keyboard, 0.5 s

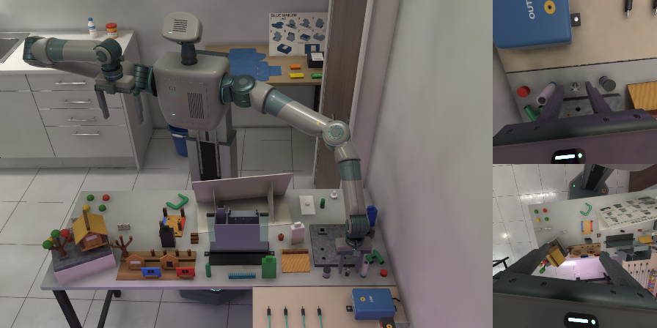R -469 907 1394, 0 100 0, 96 0 -26, 128. L 369 1453 1116, 0 100 1, -100 0 -4, 54. Base. Camera 1491, -1 63 77, 100 2 0

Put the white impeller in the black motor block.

L> f1 x53
